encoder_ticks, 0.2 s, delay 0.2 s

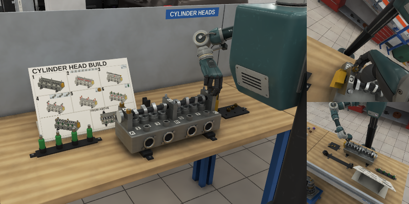R joints 88 38 -109 88 -60 91 53, 446 -143 174, 1 0 -100, -99 15 -1, 6, tips 10 37 123, 24 60 125, 6 55 124, -10 42 56, -22 41 51. Torso joints 849. Base. Camera -423 636 640, 79 -45 -42, -48 -87 3
3045,2484,812,3047,1361,3079,2656,6,10,37,123,24,60,125,6,55,124,-10,42,56,-22,41,51,849,0,0,2048

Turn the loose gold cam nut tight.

3025,2656,839,3147,1418,2796,3059,0,21,48,120,23,51,122,6,52,123,-10,44,55,-22,42,51,849,0,0,2048
